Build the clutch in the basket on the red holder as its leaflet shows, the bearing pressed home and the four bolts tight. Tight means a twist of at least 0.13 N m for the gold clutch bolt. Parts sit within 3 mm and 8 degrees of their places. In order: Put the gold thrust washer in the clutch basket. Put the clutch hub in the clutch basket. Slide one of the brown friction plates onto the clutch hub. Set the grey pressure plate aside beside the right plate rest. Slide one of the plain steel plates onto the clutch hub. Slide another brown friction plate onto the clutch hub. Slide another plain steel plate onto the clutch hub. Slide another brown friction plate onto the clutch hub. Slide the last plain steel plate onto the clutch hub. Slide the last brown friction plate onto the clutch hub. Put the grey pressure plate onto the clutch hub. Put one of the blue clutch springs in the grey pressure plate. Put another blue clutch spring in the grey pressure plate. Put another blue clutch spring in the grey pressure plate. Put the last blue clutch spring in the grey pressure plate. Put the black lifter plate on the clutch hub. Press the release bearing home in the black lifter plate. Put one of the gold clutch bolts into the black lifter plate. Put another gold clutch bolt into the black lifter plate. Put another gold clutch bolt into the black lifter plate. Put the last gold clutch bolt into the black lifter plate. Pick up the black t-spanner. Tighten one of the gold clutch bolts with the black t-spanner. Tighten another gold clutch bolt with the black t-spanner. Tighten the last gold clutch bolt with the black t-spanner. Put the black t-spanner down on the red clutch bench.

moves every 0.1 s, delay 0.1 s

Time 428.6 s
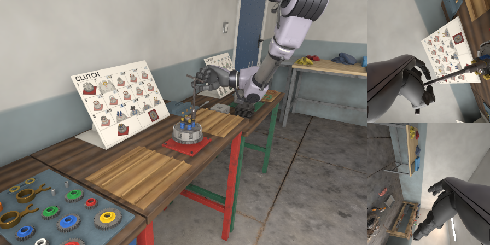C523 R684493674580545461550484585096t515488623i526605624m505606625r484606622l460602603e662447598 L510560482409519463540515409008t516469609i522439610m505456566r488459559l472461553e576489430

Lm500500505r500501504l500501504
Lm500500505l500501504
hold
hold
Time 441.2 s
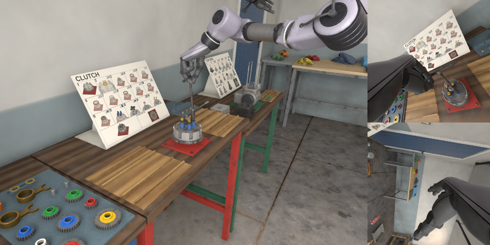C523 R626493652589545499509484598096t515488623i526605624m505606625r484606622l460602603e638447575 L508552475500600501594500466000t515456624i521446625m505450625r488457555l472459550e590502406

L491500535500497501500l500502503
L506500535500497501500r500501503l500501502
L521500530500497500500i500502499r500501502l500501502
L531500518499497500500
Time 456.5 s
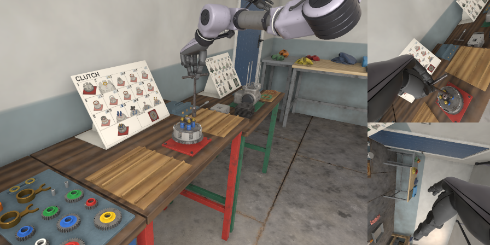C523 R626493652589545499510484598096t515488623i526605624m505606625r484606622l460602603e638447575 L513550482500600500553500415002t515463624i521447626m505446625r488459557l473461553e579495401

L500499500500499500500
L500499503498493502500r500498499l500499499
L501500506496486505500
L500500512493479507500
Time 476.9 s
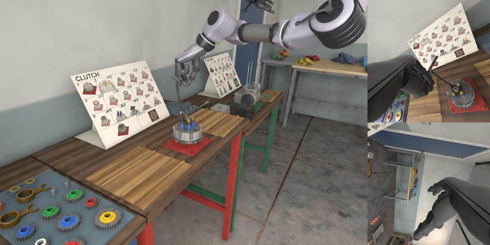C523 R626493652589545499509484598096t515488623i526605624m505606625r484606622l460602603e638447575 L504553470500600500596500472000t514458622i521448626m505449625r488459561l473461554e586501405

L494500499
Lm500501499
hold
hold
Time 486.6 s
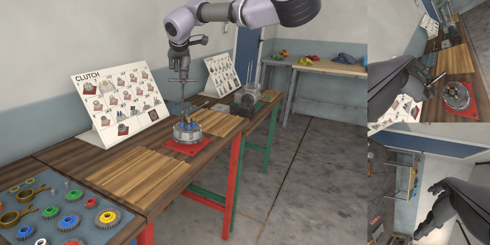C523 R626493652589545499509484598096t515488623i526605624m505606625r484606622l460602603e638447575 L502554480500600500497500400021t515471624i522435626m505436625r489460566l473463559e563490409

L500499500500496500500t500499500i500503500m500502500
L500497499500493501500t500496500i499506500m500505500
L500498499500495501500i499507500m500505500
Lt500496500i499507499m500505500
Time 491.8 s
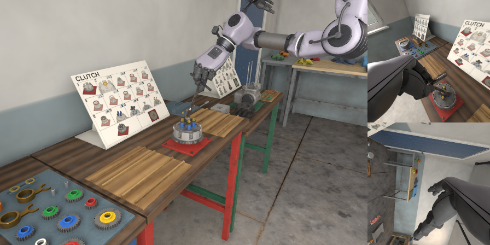C523 R626493652589545499509484598096t515488623i526605624m505606625r484606622l460602603e638447575 L516554475481593532572491569000t515462623i521448625m505446625r488458556l472460550e605511423

L498499502
L496498504499500499500
L495498506497500497500
L492497508495500495500
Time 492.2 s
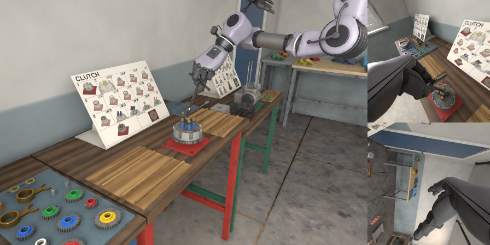C523 R626493652589545499509484598096t515488623i526605624m505606625r484606622l460602603e638447575 L515554476481593531571491569000t515462623i521448625m505446625r488458556l472460550e604511425

L490496510494500494500
L488496512492500493500
L488497513491500492500
L488498513491500492500
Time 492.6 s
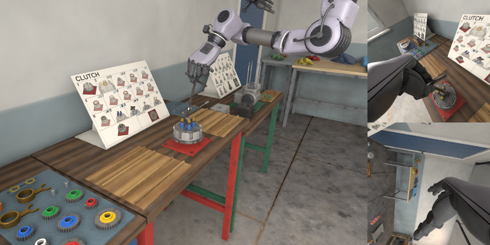C523 R626493652589545499509484598096t515488623i526605624m505606625r484606622l460602603e638447575 L511553480490597522571491570000t515462623i521448625m505446625r488458556l472460550e597512435

L488498512491500492500
L489498512492500492500
L490498511493500493500
L493499507495500495500
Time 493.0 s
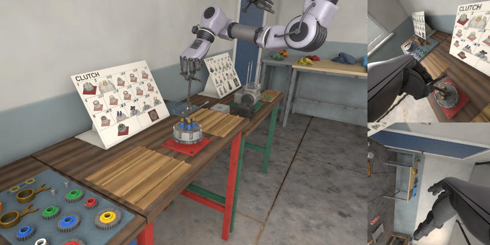C523 R626493653589545499509483598096t515488623i526605624m505606625r484606622l460602603e638447575 L507552485502600509570492571000t515462623i521448625m505446625r488458556l472460550e588510448

L496500504
L499500501499500499500
hold
hold
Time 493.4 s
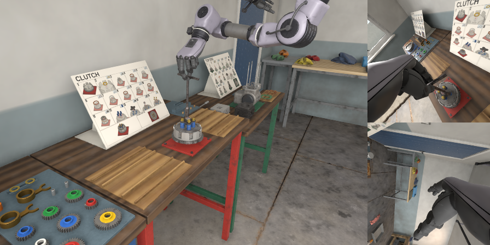C523 R626493652589545499509484598096t515488623i526605624m505606625r484606622l460602603e638447575 L505552487507600504569492572000t515462623i521448625m505446625r488458556l472460550e584508453

hold
L500501500
L500502500t503480492i499513494m500511494
L500502500t501493498i500505498m500504498
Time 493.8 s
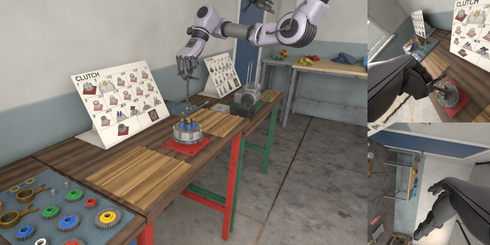C523 R626493652589545499509484598096t515488623i526605624m505606625r484606622l460602603e638447575 L505552487507600504569492572000t515462623i521448625m505446625r488458556l472460550e584508453

Lt500501500i500499500m500499500
hold
Li500499500m500499500
Lt500500499m500499500
Lt500502500i500498500m500497500
Lt500507500i501491499m500492499r500501503l500501503
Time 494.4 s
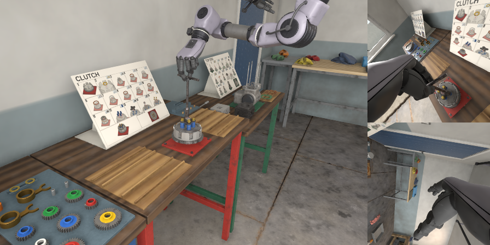C523 R626493652589545499510484598096t515488623i526605624m505606625r484606622l460602603e638447575 L505553487507600504569492572005t515464624i521445626m505444625r488458556l472460550e584508453

Lt500508501i501488499m500492500r500502506l501502505
Lt500505501i501492500r500502506l501502505
Lt500501501r500501506l500501505
Li500501500r500500504l500500504
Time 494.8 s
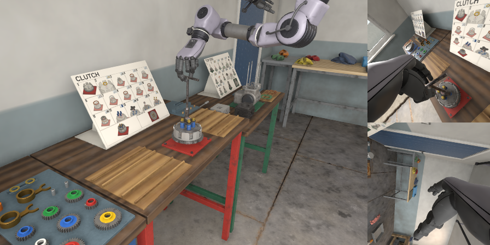C523 R626493652589545499510484598096t515488623i526605624m505606625r484606622l460602603e638447575 L505553487507600504569492572022t515472624i522435625m505436625r489460561l473462555e584508453

Li500501500r500500503l500500503
hold
hold
hold
L500490500
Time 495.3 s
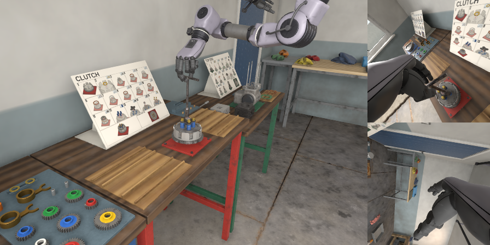C523 R626493652589545499510484598096t515488623i526605624m505606625r484606622l460602603e638447575 L505553487507600504569492572021t515471625i522435625m505436625r489460565l473462559e584508453

L501482500500501500500t500497500i500501500m500502500
L505484501500507501500t500494500i500504500m500505500
L513492501499515502500t500494500i500504500m500505500
L519499501498523504500t500494500i500505500m500505500
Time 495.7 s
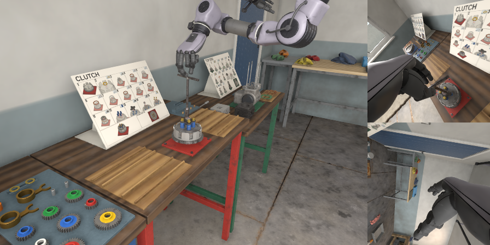C523 R626493653589545499510484598096t515488623i526605624m505606625r484606622l460602603e638447575 L506547487507600504572492568017t515468625i522437625m505438625r489460566l473462559e585509452

L522503502498527505500t500494500i500505500m500505500
L519505501499523504500t500494500i500505500m500505500
L514507501500517503500t500494500i500505500m500505500
L508510501500510502500i500505500m500505500
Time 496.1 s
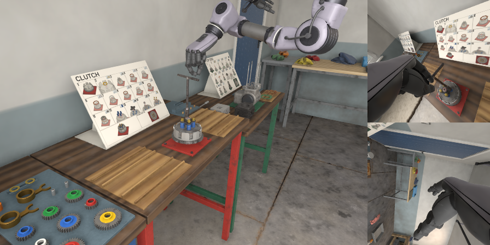C523 R626493652589545499510484598096t515488623i526605624m505606625r484606622l460602603e638447575 L514548487502600500592499540003t515461625i521443625m505444626r489460566l473462559e598512445

L504513500500504501500i500505500m500504500
L500509500501501500500t501491497i500504499m500504498
L500503500t501489496i500506498m500505497r500500498l500500498
Lr500500497
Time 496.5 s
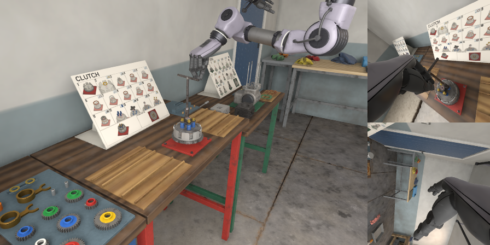C523 R626493652589545499510484598096t515488623i526605624m505606625r484606622l460602603e638447575 L516552488500600500595500531000t515458625i521447626m505449626r489460566l473462559e602513442

Lr500500497l500500497
Lt501496499i500503499m500502500r500500497
L499500498r500500497l500500498
L499500492r500499498l500499498
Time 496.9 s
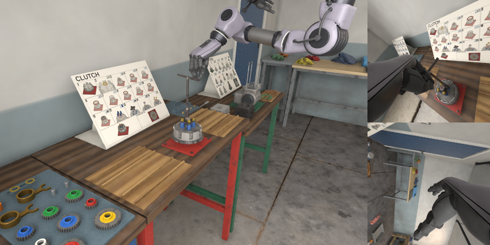C523 R626493652589545499510484598096t515488623i526605624m505606625r484606622l460602603e638447575 L516552488500600500595500531000t514456624i521447626m505449625r489460562l473462556e602513442

L496500484499500500500t501497499i500502499m500501499r500499500l500499499
L490500479r500500502l500500501
L482500479r500500503l500500502
L472500485t501495498i500503499m500502499
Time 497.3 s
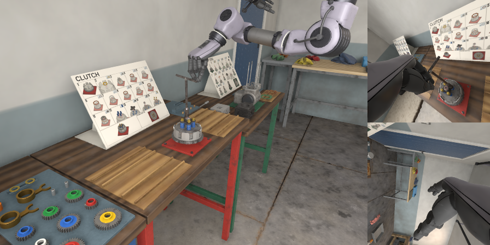C523 R626493652589545499510484598096t515488623i526605624m505606625r484606622l460602603e638447575 L514552482500600500595500531000t515458625i521447625m505449625r489459561l473462555e599512436

L466500495r500500501
L465499510r500500499l500500499
L473500522r500500498
L485500533
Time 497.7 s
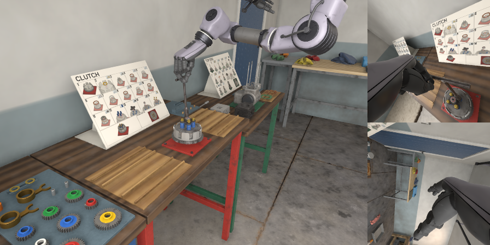C523 R626493652589545499509484598096t515488623i526605624m505606625r484606622l460602603e638447575 L501552479500600500595500531000t515457624i521447625m505450625r489459563l473462556e588510435

L500499536
L516500532r500500499
L527500524
L535501509
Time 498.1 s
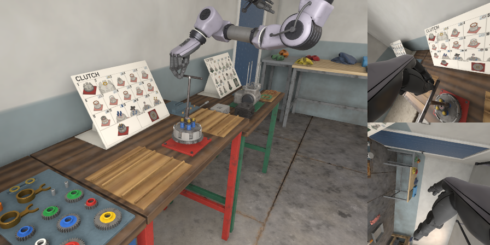C523 R626493653589545499509484598096t515488623i526605624m505606625r484606622l460602603e638447575 L500552493500600500595500531000t515457624i521447625m505450625r489459561l473462555e587510450

L536501494
L530501479
L518501470t501493498i500504499
L503500464t502482493i499509496m500508496
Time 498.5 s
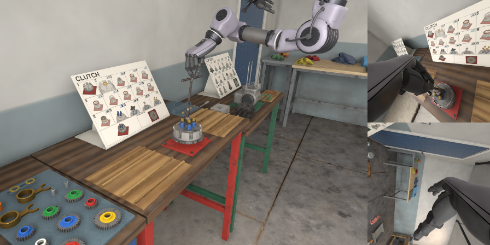C523 R626493653589545499510484598096t515488623i526605624m505606625r484606622l460602603e638447575 L514552492500600500595501531000t515457624i521447625m505449625r489459560l473462555e600512447

L488500465t504472487i499515494m500513493r500499499l500499498
L474500474t504470485i499516493m500513492r500499498
L466500488t504474487i499514494m500511494r500499497l500499498
L464499504t503480491i499512495m500508496l500499498
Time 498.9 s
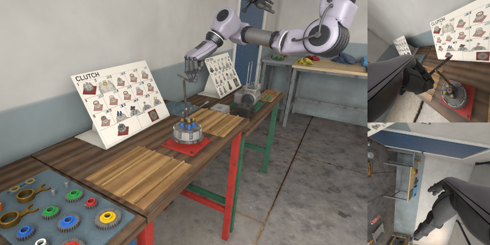C523 R626493652589545499510484598096t515488623i526605624m505606625r484606622l460602603e638447575 L510553478500600500595500531000t515454624i521447626m505452624r488458559l473461554e596511432

L469499518
L480500529t502485493i499509496m500506496r500499498l500499498
L493500535t501492496i500506498m500503498r500499498l500499498
L510500534t500497498i500503499m500500499r500499498l500499498
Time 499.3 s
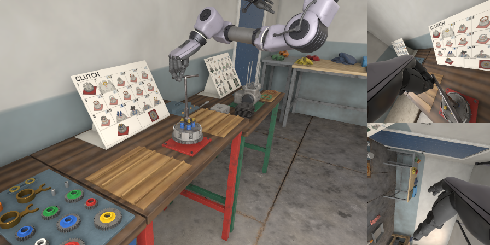C523 R626493652589545499509484598096t515488623i526605624m505606625r484606622l460602603e638447575 L497552485500600500595500531000t515454624i521447626m505451625r488458557l472460552e585509441

L523500528t500497499l500501500
L533501515t502486494i499508496m500506497r500501502l500501502
L536501500t504475488i499514494m500511494
L533501484t504471485i499516493m500513493l500500501
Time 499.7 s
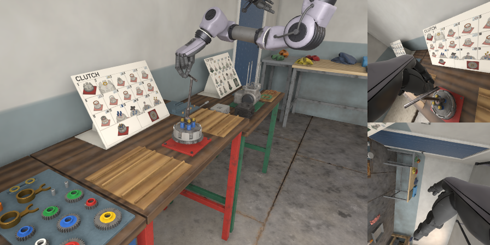C523 R626493653589545499509484598096t515488623i526605624m505606625r484606622l460602603e638447575 L505552496500600500595500531000t515456624i521447626m505450624r488457555l472460551e592511452

L523501473t504470486r500500499
L509500465t504473486i499517492m500512493r500499499l500500499
L494500465t504476488i499516493m500511494
L479500471t502489494i499510496m500505497r500499498l500499498
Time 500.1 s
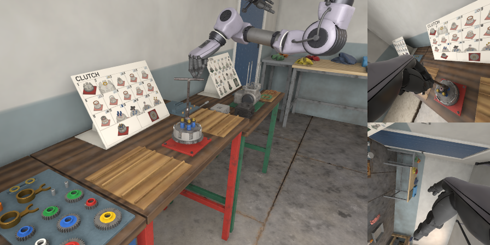C523 R626493653589545499510484598096t515488623i526605624m505606625r484606622l460602603e638447575 L515553486499600500595501531000t515452623i521446626m505451624r488458556l472460552e601513440

L469500481t501494497i499506498m500502499l500499498
L464499497t500498498i500504499m500500501r500499498l500499498
L467500512t500500499i500502499m500499501r500500501l500500501
L474500526m500499500r500501503l500501502
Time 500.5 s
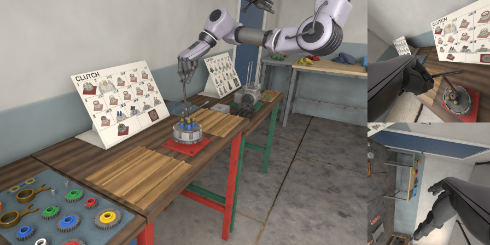C523 R626493652589545499509484598096t515488623i526605624m505606625r484606622l460602603e638447575 L504553478500600500595500531000t515455623i521446626m505451625r488456554l472459549e590510433

L487500534t500499499m500499500r500502504l500502503
L504500536i500501500r500502503l500502503
L518500531r500501503l500501503
L529500520
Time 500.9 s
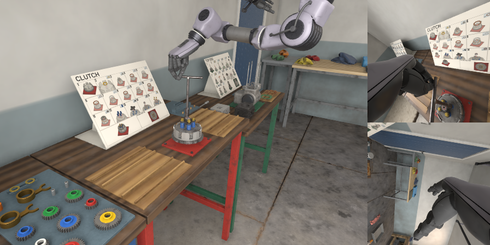C523 R626493653589545499509484598096t515488623i526605624m505606625r484606622l460602603e638447575 L498553491500600500595500531000t515456623i521446626m505450625r488458558l473461552e586509448

L535501507
L536502490i500502499
L528501477
L514500468t501490497i500506498m500503499r500500501l500500501
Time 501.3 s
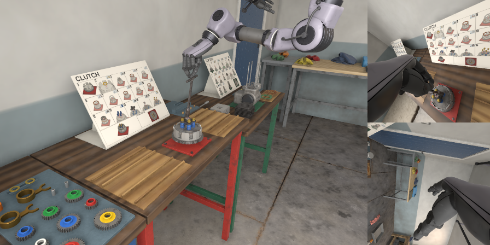C523 R626493653589545499510484598096t515488623i526605624m505606625r484606622l460602603e638447575 L512553494500600500595501531000t515456623i521446626m505450625r488459560l473461554e598512449

L500500465t503480491i499512495m500509495r500501500l500501500
L485500468t504472486i499516493m500513492r500500498l500500498
L473500475
L465499490i499517493r500499497l500499498
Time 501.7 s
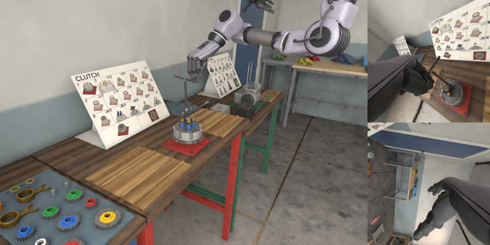C523 R626493652589545499510484598096t515488623i526605624m505606625r484606622l460602603e638447575 L513553481500600500595500531000t515453622i521446626m505452624r488459560l473462554e598512435

L464500506l500499498
L471500521t503480490i499514494m500508495r500499498l500499498
L481499531t502489494i499509496m500504497r500499498l500499498
L497500536t500497498i500505498m500501500r500499498l500499498
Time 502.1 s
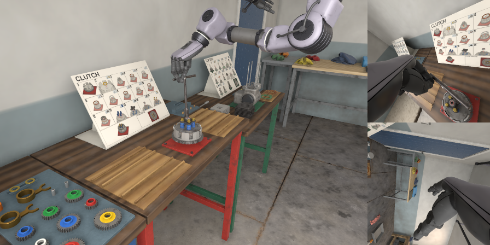C523 R626493652589545499509484598096t515488623i526605624m505606625r484606622l460602603e638447575 L499553482500600500595500531000t515452622i521446626m505452624r488458557l472460551e586509438

L512500535t499502500i500502500m500498502r500499498l500499499
L526501525t499500500i500503499m500499501r500500501l500500502
L534501512t501489496i499509497m500505497r500501503l500501503
L536501496t503478489i499515493m500510493
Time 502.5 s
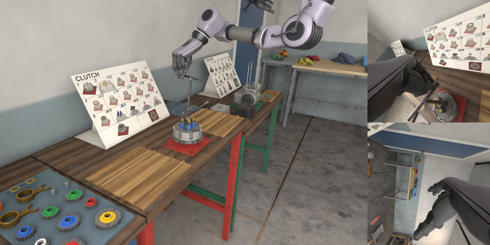C523 R626493653589545499509484598096t515488623i526605624m505606625r484606622l460602603e638447575 L502553495500600500595500531000t515455622i521445626m505450625r488457555l472459550e590510451

L531500483t504473486i499517492m500512492r500500501
L520500471t504473487r500500499l500500499
L510501470t504476487
L503500481t503478488i499517493m500511494r500499499l500499498
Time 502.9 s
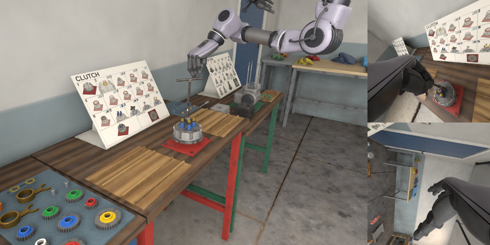C523 R626493653589545499510484598096t515488623i526605624m505606625r484606622l460602603e638447575 L515553489500600500595501531000t515451622i521446626m505452624r488457557l472460552e601513444

Lt502486492i499512495m500507496r500499498l500499498
Lt501494497i499508498m500503499r500499498l500499498
Lt499503500i500503499m500499501r500499498l500499498
L500500500t499503500i500502500m500498502r500500501l500500501
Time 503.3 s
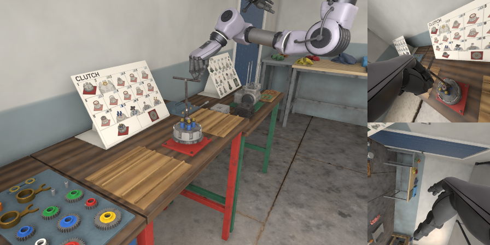C523 R626493653589545499510484598096t515488623i526605624m505606625r484606622l460602603e638447575 L516553485500600500595500531000t515452622i521445626m505452624r488457555l472459550e602513439

Lm500498501r500501503l500501503
L498500495r500502504l500502504
L495500489r500502503l500502503
L494500487t499501500i500502499r500501502l500501502
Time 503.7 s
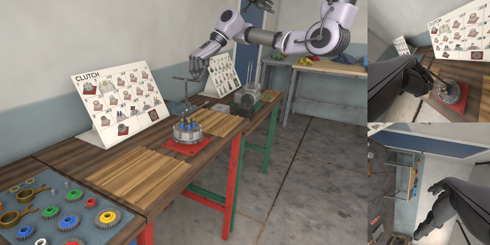C523 R626493653589545499510484598096t515488623i526605624m505606625r484606622l460602603e638447575 L516553484500600500595500531000t515455622i521445627m505451625r488458557l472460552e601513438

L494500490r500500502
L496501495l500500501
Lr500500501
hold
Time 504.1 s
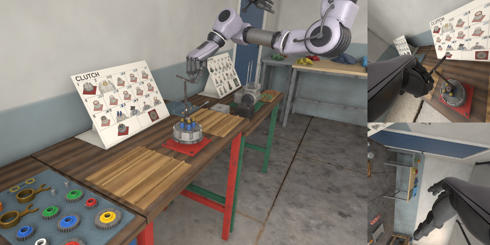C523 R626493652589545499510484598096t515488623i526605624m505606625r484606622l460602603e638447575 L513553480500600500595500531000t515455622i521445626m505451625r488458560l473461554e599512434

Lm500498501
Lt500501499
L500499500
L501494501500496500500t499505500i500499500m500495501r500501501l500501501
L500488503500490500500t499512502i501493501m500488502r500501504l500501503
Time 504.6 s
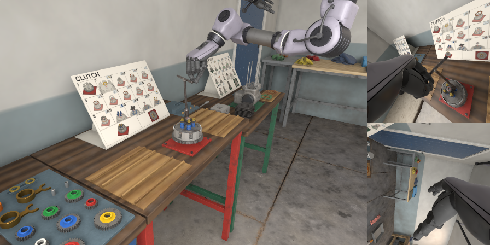C523 R626493652589545499509484598096t515488623i526605624m505606625r484606622l460602603e638447575 L513553480500600500595500532000t515456621i521446626m505450625r488458560l473461554e599512434

L493487509500487499500t499517501i501485501m500484501r500501505l500501504
L485488513500486500500t500514501i501490499r500501504l500501504
L481490514500487500500t500507501m500494500
L484494512500490500500r500500501l500500501
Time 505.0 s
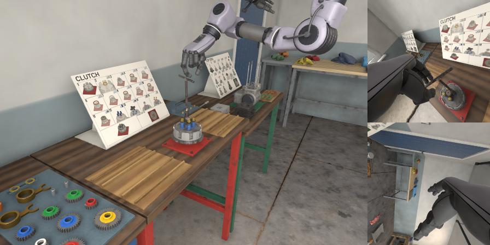C523 R626493653589545499509484598096t515488623i526605624m505606625r484606622l460602603e638447575 L509547484500600500587500549024t515473623i522434626m505434626r489460565l473463559e594512442

L490496508500494500500m500500499
Lt500499500m500501499
L500500500t500499500i500501500
hold
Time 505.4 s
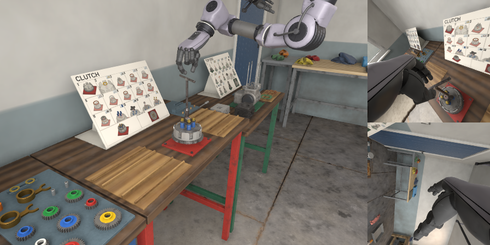C523 R626493652589545499509484598096t515488623i526605624m505606625r484606622l460602603e638447575 L506546487500600500583500555025t515473623i522434625m505434626r489460566l473463559e589510449

Lt500499501
hold
Lt500499501m500501500
hold
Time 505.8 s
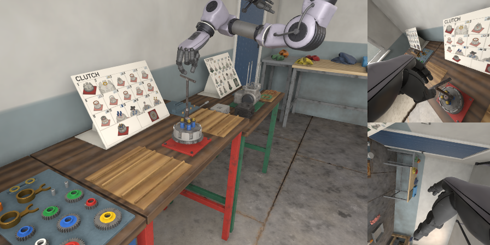C523 R626493652589545499509484598096t515488623i526605624m505606625r484606622l460602603e638447575 L506546487500600500583500555023t515472624i522435625m505434626r489460566l473463559e589510449

hold
hold
hold
L500503500500504500500
L499507500500507500500
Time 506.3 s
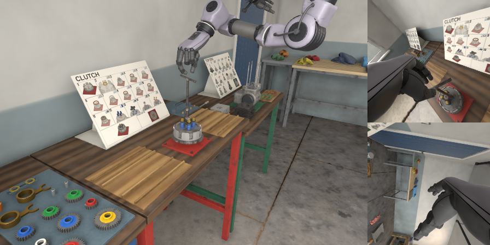C523 R626493652589545499510484598096t515488623i526605624m505606625r484606622l460602603e638447575 L506546487500600500583500555022t515472625i522435625m505435626r489460566l473463559e589510449

L500510500500506500500
L500512500t500497500i500502500m500502500
L500512500500501500500t500494500i500505500m500506500
L500511500
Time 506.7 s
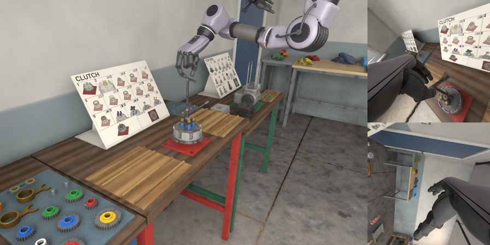C523 R626493652589545499510484598096t515488623i526605624m505606625r484606622l460602603e638447575 L506550487500600500587500549021t515471625i522435625m505436626r489460566l473463559e590511447

L500507500t500494500i499505500m500506500
Lt500495500i499505500m500506500
L500500500t500495500i499505500m500506500
Lt500499500i499506500m500501500
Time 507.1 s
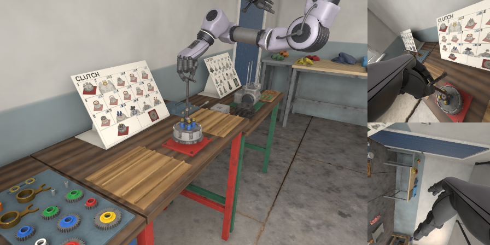C523 R626493652589545499510484598096t515488623i526605624m505606625r484606622l460602603e638447575 L505553487500600500588500548008t515464625i521441626m505443626r489460566l473463559e591511447

Li499506500m500500499
Lt502486495i500506497m500507496r500500499l500500499
Lt503474490i499510495m500513494r500500497l500500497
L500500500500505500500t505466484i499514493m500517492
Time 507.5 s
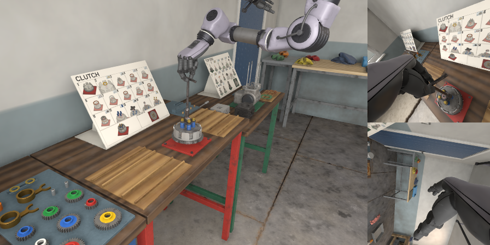C523 R626493652589545499510484598096t515488623i526605624m505606625r484606622l460602603e638447575 L506553487500600500587500548005t515464625i521446626m505444626r489460566l473463559e591511447

L500499500500520500500t504468485i499515493r500500497l500500497
L500499500500531500500t504470486m500517491r500500497l500500498
L500499499500529501500t504471486i499516493m500517490l500500498
L500498500501523501500r500500497l500500498
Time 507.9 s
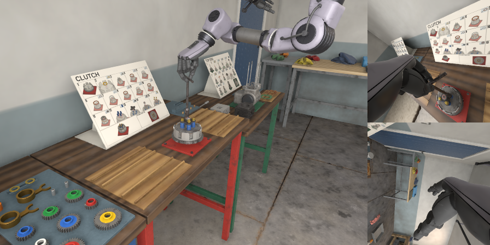C523 R626493652589545499510484598096t515488623i526605624m505606625r484606622l460602603e638447575 L506553487501600499597499525000t515460624i521445625m505445626r489460562l473463556e592511440

L500498500501520500500
L499499500500520500500r500499497l500499498
L499499500500520500500
L500498500501520500500
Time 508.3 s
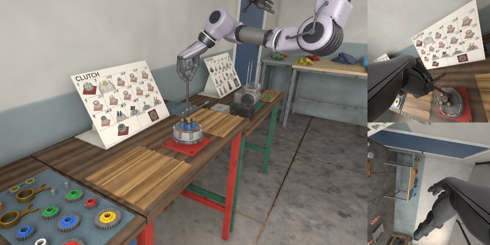C523 R626493652589545499510484598096t515488623i526605624m505606625r484606622l460602603e638447575 L506553487500600500600500493000t515460624i521444625m505445626r489460559l473462553e592510431

L500499500501519500500r500499498l500499499
L499499500500519501500
L499498500500520501500
L500499500501520500500t503472486r500499500l500499499
